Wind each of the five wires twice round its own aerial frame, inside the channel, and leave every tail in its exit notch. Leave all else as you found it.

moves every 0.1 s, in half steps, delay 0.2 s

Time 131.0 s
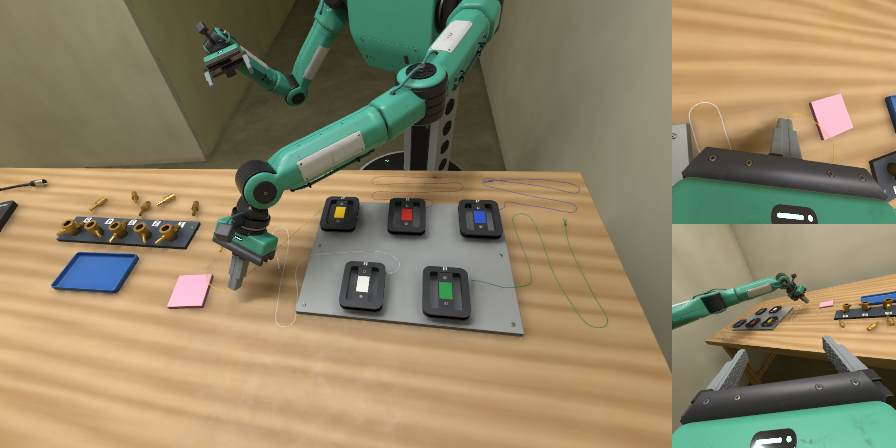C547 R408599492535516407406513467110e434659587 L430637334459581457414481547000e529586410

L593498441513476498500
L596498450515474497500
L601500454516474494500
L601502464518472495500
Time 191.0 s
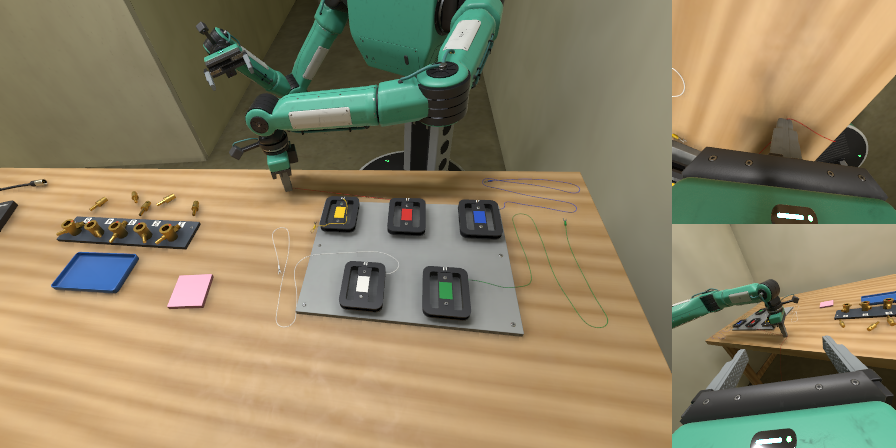C547 R408599492535516407406513467110e433659588 L446646415500600500482500598000e538584405

hold
hold
hold
hold
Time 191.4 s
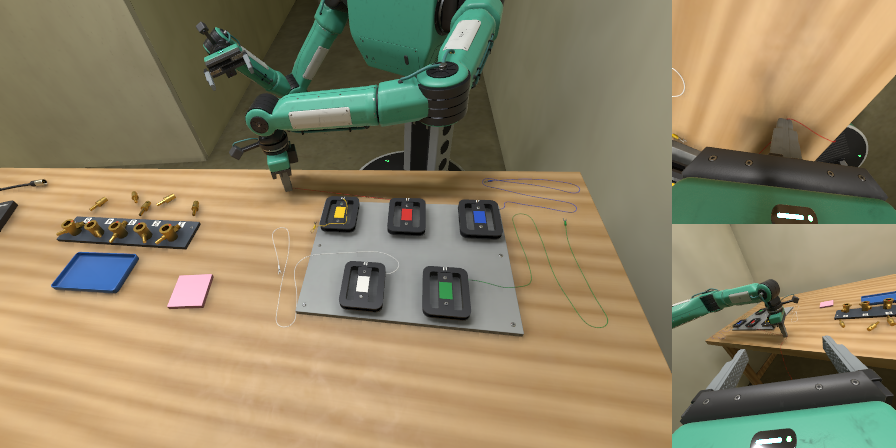C547 R408599492535516407406513467110e433659588 L446646415500600500482500598000e538584405

hold
hold
hold
hold
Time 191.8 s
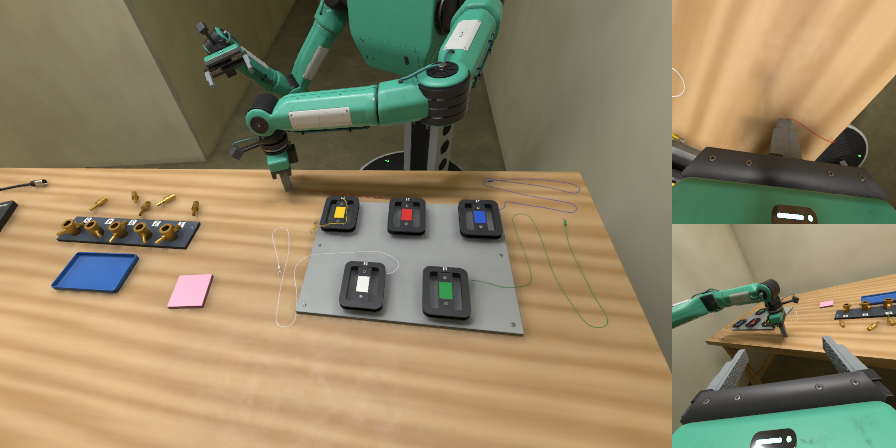C547 R408599492535516407406513467110e433659588 L446646415500600500482500598000e538584405

L496490501
L494476502
L493466504
L494462506
